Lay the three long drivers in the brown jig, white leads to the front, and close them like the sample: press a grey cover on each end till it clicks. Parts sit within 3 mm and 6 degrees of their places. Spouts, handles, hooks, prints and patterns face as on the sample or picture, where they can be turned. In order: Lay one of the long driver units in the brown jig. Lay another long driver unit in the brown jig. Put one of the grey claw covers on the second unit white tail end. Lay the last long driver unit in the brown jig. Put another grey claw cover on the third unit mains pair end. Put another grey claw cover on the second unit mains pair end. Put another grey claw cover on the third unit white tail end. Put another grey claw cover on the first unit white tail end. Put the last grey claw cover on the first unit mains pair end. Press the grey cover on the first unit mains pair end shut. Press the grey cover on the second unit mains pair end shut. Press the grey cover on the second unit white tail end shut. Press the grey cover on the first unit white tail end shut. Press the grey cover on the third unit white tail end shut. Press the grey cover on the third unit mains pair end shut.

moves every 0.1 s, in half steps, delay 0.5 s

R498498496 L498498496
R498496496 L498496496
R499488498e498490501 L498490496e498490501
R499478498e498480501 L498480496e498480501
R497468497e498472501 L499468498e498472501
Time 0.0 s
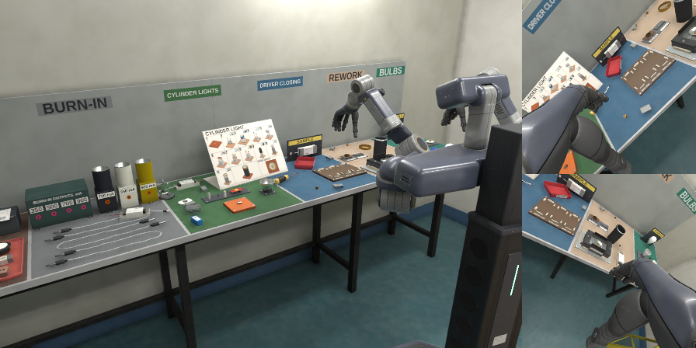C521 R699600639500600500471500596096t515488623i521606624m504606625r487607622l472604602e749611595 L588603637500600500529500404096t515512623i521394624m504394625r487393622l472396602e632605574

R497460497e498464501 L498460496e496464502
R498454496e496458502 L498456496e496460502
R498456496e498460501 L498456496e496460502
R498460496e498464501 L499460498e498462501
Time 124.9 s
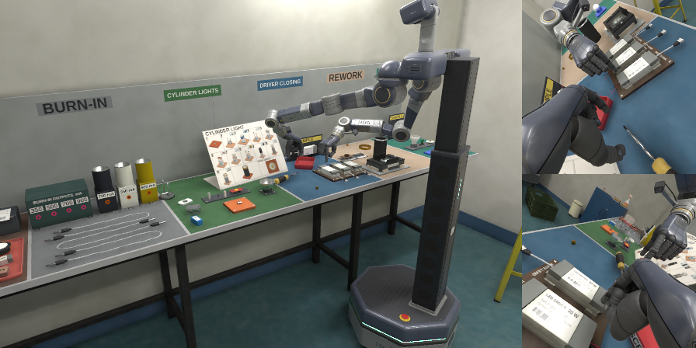C521 R578666724481594472426467441000t521544580i517548625m506543574r490540566l478539560e678628732 L538652714502600502413503451037t515489624i515417625m507456574r490460566l479461560e579581678

R504532498
R502504499
R504478494
R512468477i501497499
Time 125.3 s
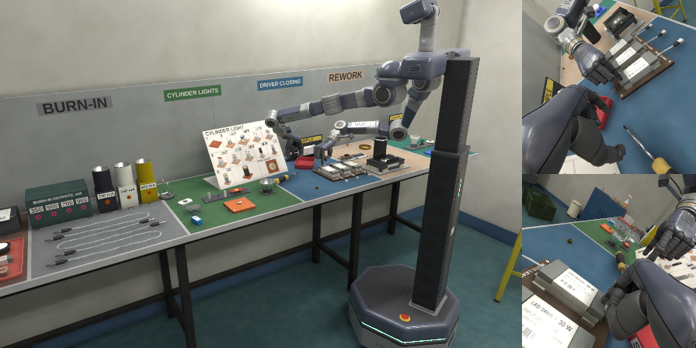C521 R576669724478593471427465442000t521544580i517549625m506543574r490540566l478539560e676628732 L538652714502600502413503451037t515489624i515417625m507456574r490460566l479461560e579581678

R527474456i500499500
R544490429
R551498415
R542504426
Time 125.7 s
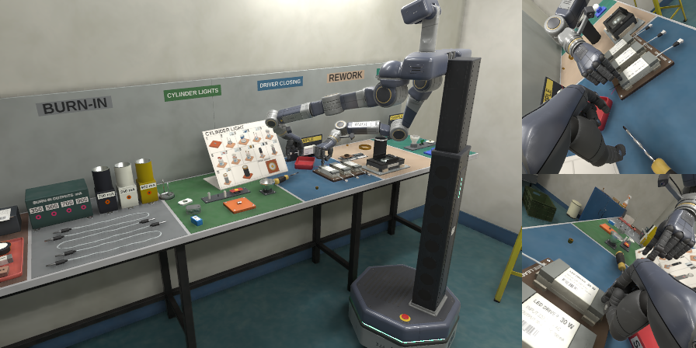C521 R576668723480594472426467441000t521544580i517548625m506543574r490540566l478539560e676628732 L537653714502600502413503451037t515489624i515417625m507456574r490460566l479461560e579581678

R530510448
R515520474
R505528491
R501534497
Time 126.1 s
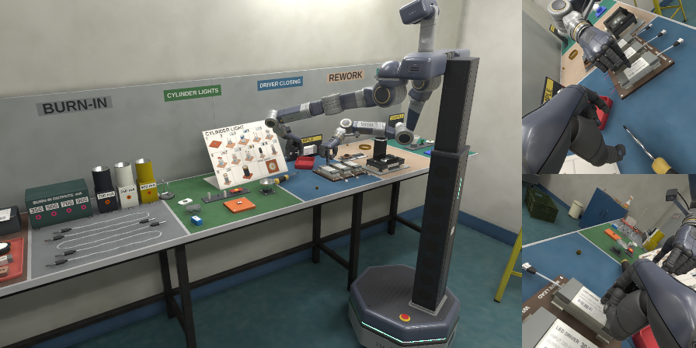C521 R584665710480594472426467441000t521544580i517547624m506543574r490540566l478539560e685633721 L538652714502600502413503451037t515489624i515417625m507456574r490460566l479461560e579581678

R502536499
R504538500501500497500i500502501
R502532499
R501504497i500502501
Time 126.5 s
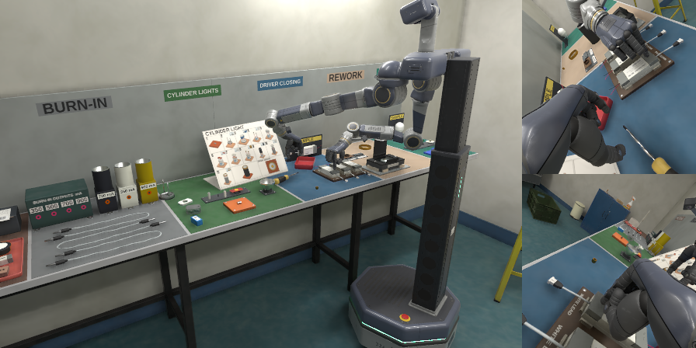C521 R588669703480594472426467441000t521544580i517547624m506543574r490540566l478539560e689635714 L538653714502600502413503451037t515489624i515417625m507456574r490460566l479461560e579581678

R504478500i500501500
R530468514
R563474530i500499500
R578494536i499502501
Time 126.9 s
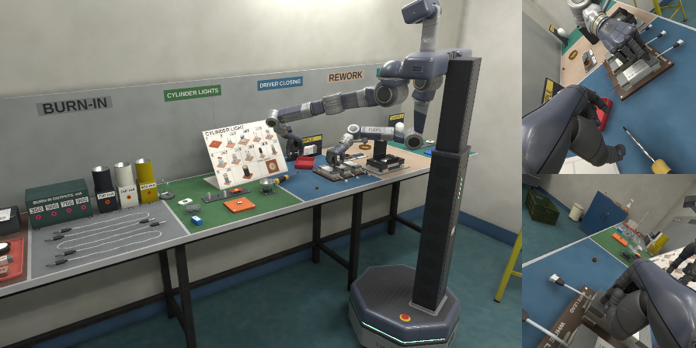C521 R588669703478593471427465442000t521544580i517548625m506543574r490540566l478539560e689635714 L538652714502600502413503451037t515489624i515417625m507456574r490460566l479461560e579581678

R574510536i499502501
R545520524
R515526509
R501534502
